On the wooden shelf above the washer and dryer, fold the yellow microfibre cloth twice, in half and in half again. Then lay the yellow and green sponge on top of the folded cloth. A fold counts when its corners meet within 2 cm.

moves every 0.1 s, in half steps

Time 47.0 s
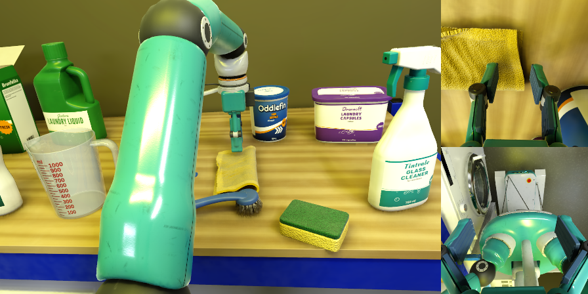C525 R562531259500600500490500401096e508505224 L501580429500600500507500600041e483511361

L500528498
L500520498
L498510500
hold
hold
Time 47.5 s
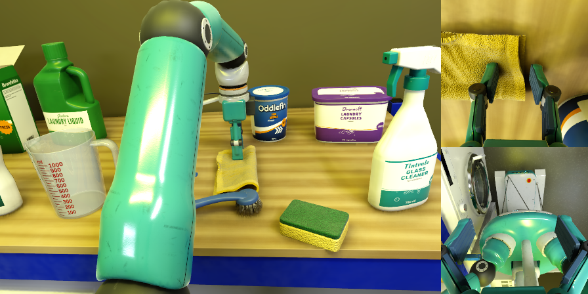C525 R562531259500600500490500401096e508504224 L501586429500600500507500600041e483511362

hold
L500504502500500500460
hold
hold
hold
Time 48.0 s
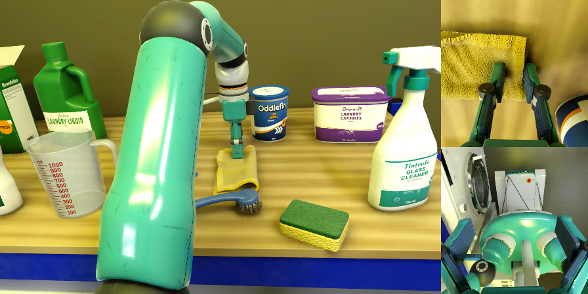C525 R562531259500600500490500401096e508504224 L501585429500600499507501600018e483511362

hold
hold
hold
hold
L500494498
L498470494
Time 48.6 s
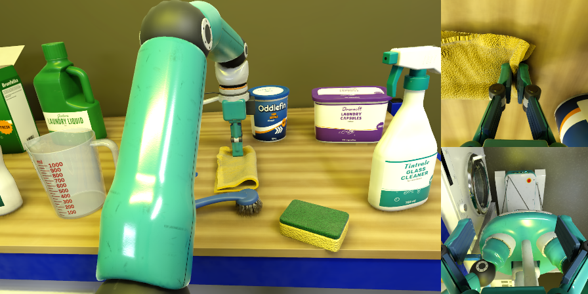C525 R562531259500600500490500401096e508505224 L501585429500600500507500600006e483511361

L499450484500498500500
L500438472
L499442460500496500500
L498454448500496500500
L498468440500496500500
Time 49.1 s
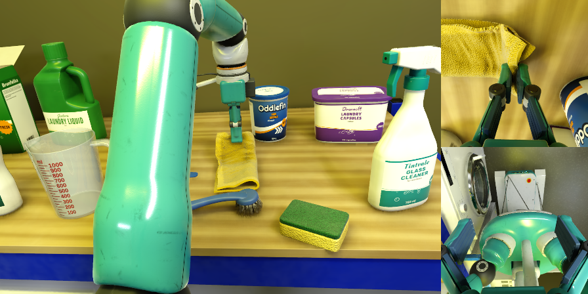C525 R562531259500600500490500401096e508505224 L501573422500600500504500600006e481503352

L499480434500496500500
L499494432500494500500
L499508432498494500500
L500520436498496500500
L500532444500496500500
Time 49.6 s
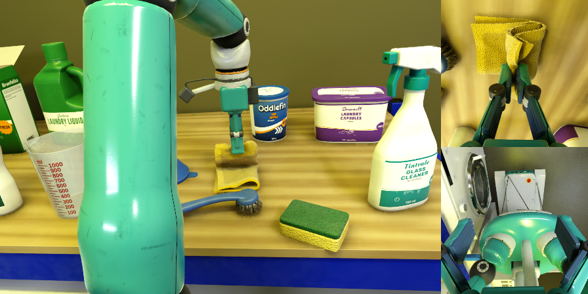C525 R562531259500600500490500401096e508505224 L501571404500600500500500600006e477495337

L499540456500496500500
L498542470
L499532484
hold
hold
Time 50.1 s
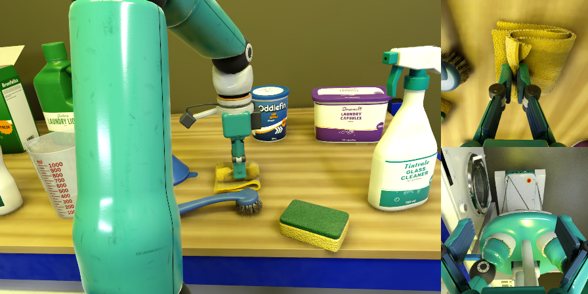C525 R562531259500600500490500401096e508505224 L501581395500600500498500600006e475494334

hold
hold
L498498500500498500534
hold
L500498500
hold
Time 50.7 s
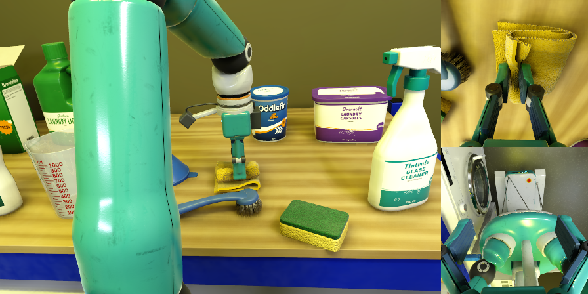C525 R562531259500600500490500401096e508505224 L501581395500600500498500600012e475494334

hold
hold
hold
L498478498
L499452492
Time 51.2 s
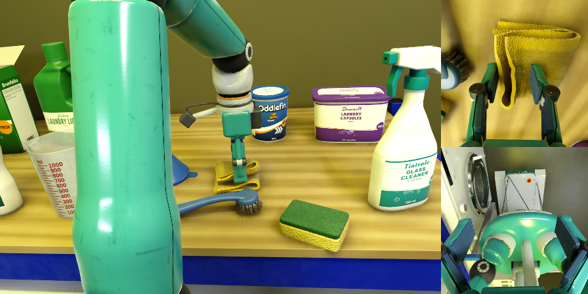C525 R562531259500600500490500401096e508505224 L501580395500600500498500600040e475494334

L516438473496512500500
L539442453490526499500
L557460436490534501500
L561480424496536502500
L560496414500536500500
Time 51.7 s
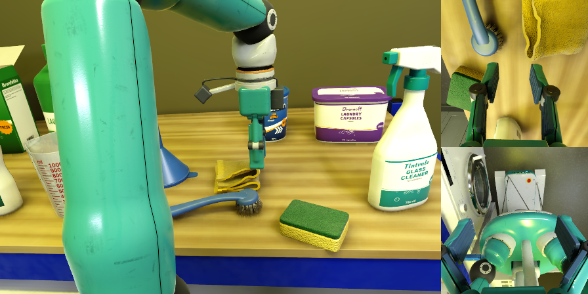C525 R562531259500600500490500401096e508505224 L512568382498600496520504598040e471492328

L556504410502534498500
L556506414504532496500
L558506416504532496500
L549504425502528496500
L540504443500524498500
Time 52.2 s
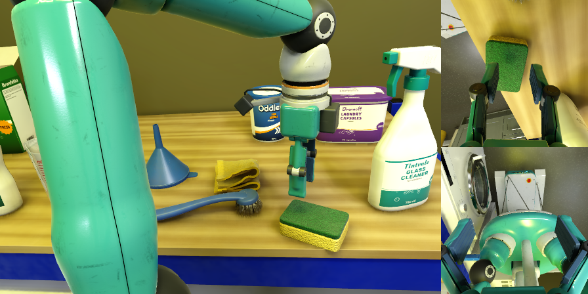C525 R562531259500600500490500401096e508505224 L526569360499600500548500588040e465493329

L524502466498514498500
L509500487498506498500
hold
L498498500
L500500500500500500540
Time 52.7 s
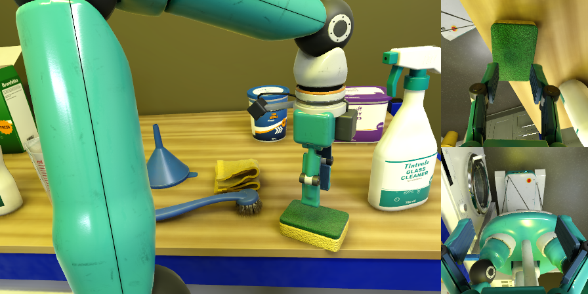C525 R562531259500600500490500401096e508505224 L530570355500600500553500585040e465493330

L500506500500500500540
L500518500500498500540
L498526500500498500539
L500530500
L500536498
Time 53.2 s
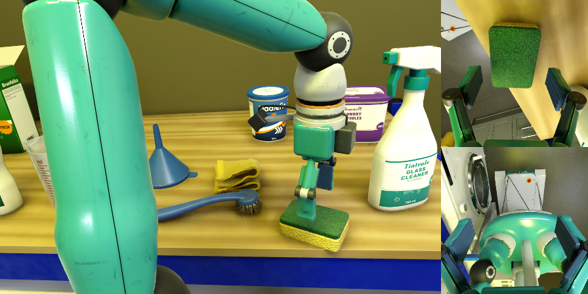C525 R562531259500600500490500401096e508505224 L530575355500600500553500585085e467493331

L498542498500498500500
L498542500
L500540500
L500528500
hold
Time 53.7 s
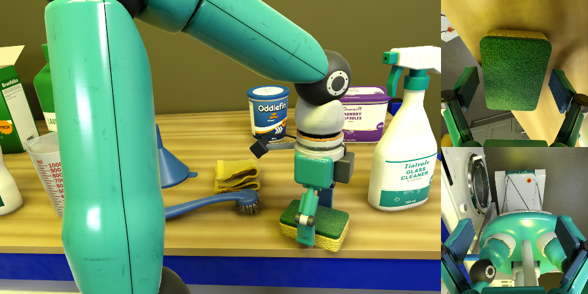C525 R562531259500600500490500401096e508505224 L530586355500600500552500585086e471494332

hold
hold
L498498500500500500461
hold
hold
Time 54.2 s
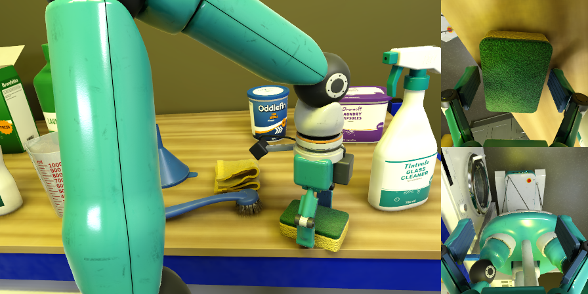C525 R562531259500600500490500401096e508505224 L530586355500600500552500585084e471493332

L500496500
hold
hold
hold
L496484506
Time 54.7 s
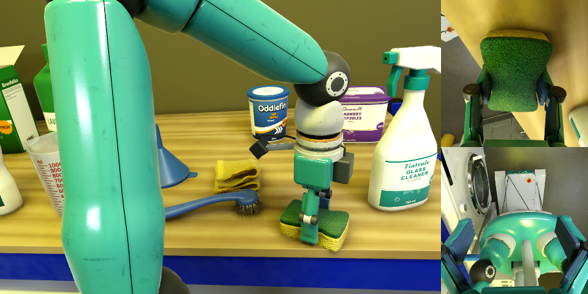C525 R562531259500600500490500401096e508505224 L530586355500600500552500585050e471493332

L489458513500496500500
L484434523500492500500
L482420527500490500500
L487420541504490506500
L496428558507490515500
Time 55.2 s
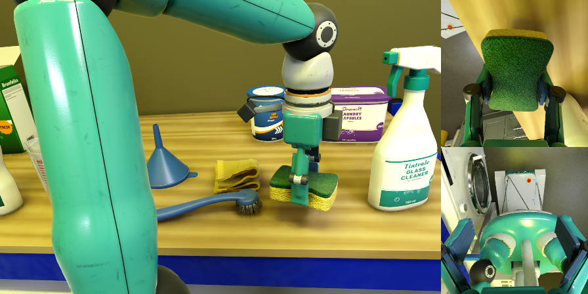C525 R562531259500600500490500401096e508505224 L526569362499600501546500589049e466493329

L485448573505492514500
L462470584503494508500
L442488586502490502500
L436500584500486498500
L436512582500480496500
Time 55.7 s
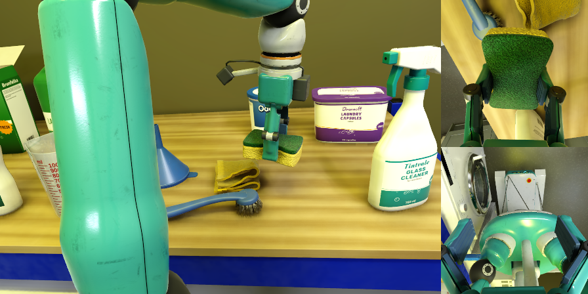C525 R562531259500600500490500401096e508505224 L516562383493600502538501593049e471493330

L436520578500472494500
L435528574499464492500
L437534568499458492500
L453540545500468494500
L477546514502484498500
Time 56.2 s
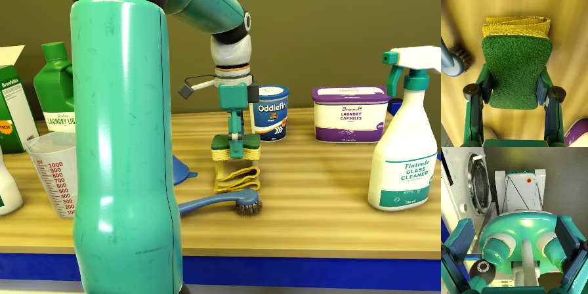C525 R562531259500600500490500401096e508505224 L500570400500600499509501600049e476495335

L492544493502494500500
L499538488
L498524494
hold
hold
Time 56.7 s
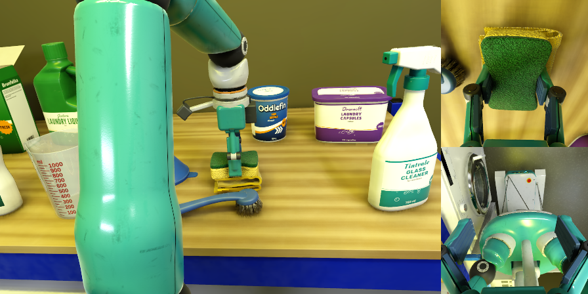C525 R562531259500600500490500401096e508505224 L499579399500600500506500600049e476495336

L500498498
hold
L500498500
L500498502500500500533
hold
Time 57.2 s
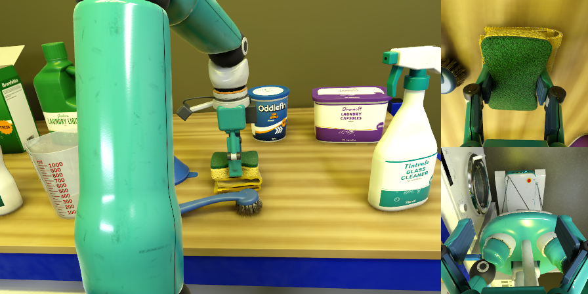C525 R562531259500600500490500401096e508505224 L500579399500600500506500600049e476495336

hold
hold
hold
hold
L498496500
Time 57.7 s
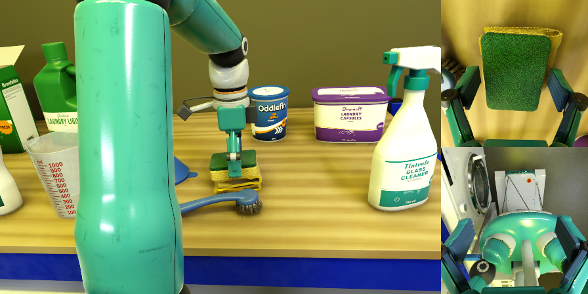C525 R562531259500600500490500401096e508505224 L500579399500600500506500600082e476495336

L498478500
L500454500
L500430498
L500416498
L500420500
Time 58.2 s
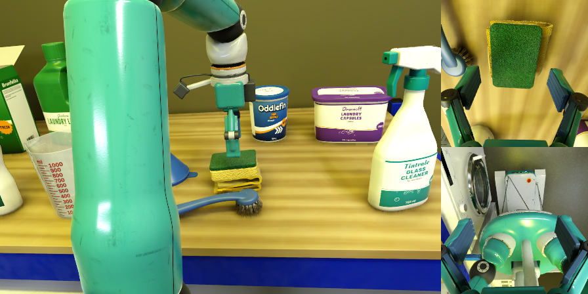C525 R562531259500600500490500401096e508505224 L500566399500600500506500600082e475494332

L498434500
L498458500
L500480500
hold
hold
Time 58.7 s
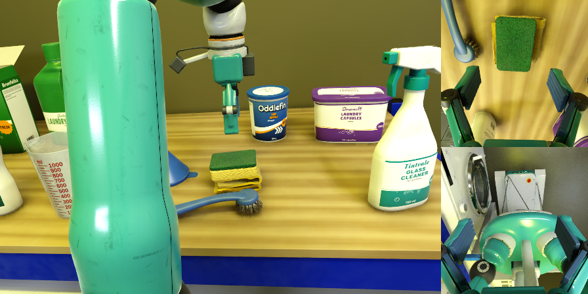C525 R562531259500600500490500401096e508505224 L500556399500600500506500600082e474493331

hold
hold
hold
hold
hold
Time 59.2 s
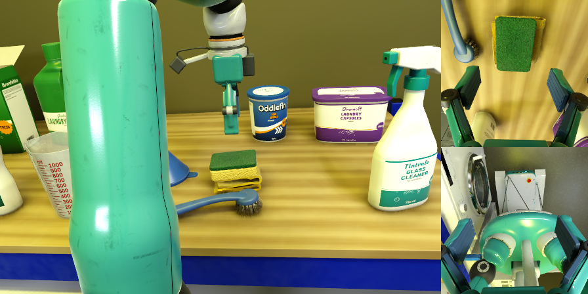C525 R562531259500600500490500401096e508505224 L500556399500600500506500600082e474493332

hold
hold
hold
hold
hold
